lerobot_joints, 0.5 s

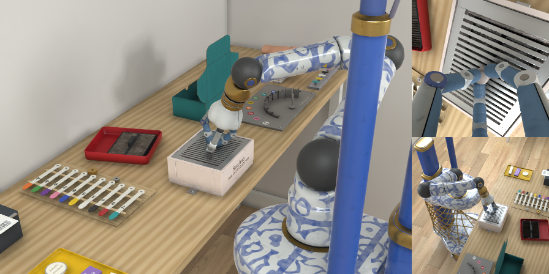R joints 95 66 108 140 97 -67 57, 419 -96 93, 44 -3 -90, -90 6 -44, 10, tips 0 -8 142, 14 6 145, -14 6 145. Torso joints 455. Base. Camera -359 961 815, 53 -70 -47, -80 -59 -2
{"j1.pos": 95.1, "j2.pos": 65.6, "j3.pos": 108.2, "j4.pos": 140.4, "j5.pos": 97.3, "j6.pos": -66.7, "j7.pos": 57.0, "grip.pos": 7, "thumb_x.pos": 0.0, "thumb_y.pos": -8.0, "thumb_z.pos": 142.1, "index_x.pos": 14.0, "index_y.pos": 6.4, "index_z.pos": 145.4, "middle_x.pos": -14.3, "middle_y.pos": 6.5, "middle_z.pos": 145.3, "t1.pos": 455.4, "forward.pos": 0.0, "left.pos": 0.0, "turn_left.pos": 0.0}

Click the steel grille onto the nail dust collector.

{"j1.pos": 94.4, "j2.pos": 66.1, "j3.pos": 107.8, "j4.pos": 139.8, "j5.pos": 97.7, "j6.pos": -67.7, "j7.pos": 56.6, "grip.pos": 33, "thumb_x.pos": 0.0, "thumb_y.pos": 24.7, "thumb_z.pos": 113.4, "index_x.pos": -31.1, "index_y.pos": -17.8, "index_z.pos": 92.6, "middle_x.pos": 29.9, "middle_y.pos": -17.6, "middle_z.pos": 93.4, "t1.pos": 453.6, "forward.pos": 0.0, "left.pos": 0.1, "turn_left.pos": 0.0}
